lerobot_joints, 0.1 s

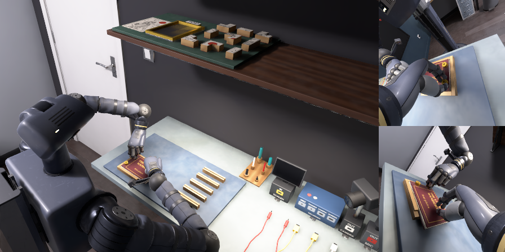R joints 51 25 -80 111 13 -33 44, 460 130 55, 29 47 -84, 43 72 55, 3, tips 15 38 124, 23 56 126, 6 56 125, -10 40 66, -22 39 59. L joints 90 45 -107 79 126 -93 -122, 481 257 54, 1 -1 -100, 88 47 1, 9, tips 17 -34 124, 23 -59 125, 5 -58 125, -10 -43 56, -22 -42 51. Torso joints 656. Base. Camera -145 -678 1002, 60 56 -57, 69 -72 3
{"right_j1.pos": 50.6, "right_j2.pos": 25.1, "right_j3.pos": -79.7, "right_j4.pos": 111.4, "right_j5.pos": 13.3, "right_j6.pos": -33.5, "right_j7.pos": 43.7, "right_grip.pos": 4, "right_thumb_x.pos": 14.8, "right_thumb_y.pos": 37.7, "right_thumb_z.pos": 124.3, "right_index_x.pos": 23.5, "right_index_y.pos": 56.1, "right_index_z.pos": 125.5, "right_middle_x.pos": 6.4, "right_middle_y.pos": 56.2, "right_middle_z.pos": 125.2, "right_ring_x.pos": -9.7, "right_ring_y.pos": 40.2, "right_ring_z.pos": 66.3, "right_little_x.pos": -21.6, "right_little_y.pos": 39.2, "right_little_z.pos": 59.3, "left_j1.pos": 90.5, "left_j2.pos": 44.6, "left_j3.pos": -106.6, "left_j4.pos": 78.8, "left_j5.pos": 125.7, "left_j6.pos": -92.5, "left_j7.pos": -122.4, "left_grip.pos": 10, "left_thumb_x.pos": 17.0, "left_thumb_y.pos": -34.5, "left_thumb_z.pos": 124.1, "left_index_x.pos": 23.4, "left_index_y.pos": -59.2, "left_index_z.pos": 124.9, "left_middle_x.pos": 5.3, "left_middle_y.pos": -58.5, "left_middle_z.pos": 125.0, "left_ring_x.pos": -9.8, "left_ring_y.pos": -43.3, "left_ring_z.pos": 55.8, "left_little_x.pos": -21.7, "left_little_y.pos": -41.5, "left_little_z.pos": 50.9, "t1.pos": 656.3, "forward.pos": 0.0, "left.pos": 0.0, "turn_left.pos": 0.0}

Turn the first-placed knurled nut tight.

{"right_j1.pos": 50.1, "right_j2.pos": 25.0, "right_j3.pos": -79.9, "right_j4.pos": 110.8, "right_j5.pos": 13.0, "right_j6.pos": -33.2, "right_j7.pos": 43.7, "right_grip.pos": 13, "right_thumb_x.pos": 14.6, "right_thumb_y.pos": 29.2, "right_thumb_z.pos": 126.0, "right_index_x.pos": 23.6, "right_index_y.pos": 55.9, "right_index_z.pos": 125.3, "right_middle_x.pos": 6.4, "right_middle_y.pos": 56.2, "right_middle_z.pos": 125.2, "right_ring_x.pos": -10.2, "right_ring_y.pos": 40.2, "right_ring_z.pos": 66.1, "right_little_x.pos": -21.3, "right_little_y.pos": 38.5, "right_little_z.pos": 59.3, "left_j1.pos": 91.1, "left_j2.pos": 38.2, "left_j3.pos": -108.2, "left_j4.pos": 78.2, "left_j5.pos": 117.8, "left_j6.pos": -102.1, "left_j7.pos": -141.3, "left_grip.pos": 0, "left_thumb_x.pos": 14.0, "left_thumb_y.pos": -54.5, "left_thumb_z.pos": 117.1, "left_index_x.pos": 21.8, "left_index_y.pos": -50.5, "left_index_z.pos": 121.8, "left_middle_x.pos": 5.4, "left_middle_y.pos": -49.4, "left_middle_z.pos": 121.1, "left_ring_x.pos": -10.0, "left_ring_y.pos": -43.5, "left_ring_z.pos": 55.6, "left_little_x.pos": -21.0, "left_little_y.pos": -40.8, "left_little_z.pos": 51.6, "t1.pos": 657.3, "forward.pos": -0.2, "left.pos": 0.0, "turn_left.pos": 0.0}
